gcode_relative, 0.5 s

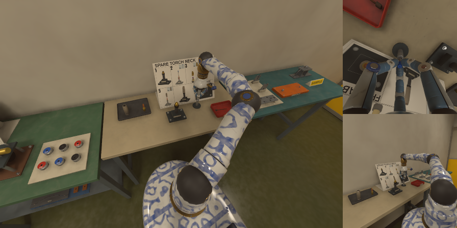R 489 -368 95, -1 -1 -100, 27 96 -1, 7, tips 0 -12 146, 10 6 146, -9 5 146. Base. Camera 8 113 678, 56 -32 -76, -49 -87 0

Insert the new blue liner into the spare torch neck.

G91 G1 X0.3 Y0.2 Z28.9 A0.0 B0.0 C0.0 S0.0
M100 (thumb) 0.0 1.6 -0.5
M100 (index) -1.6 -1.0 -1.1
M100 (middle) 1.7 -1.1 -0.7
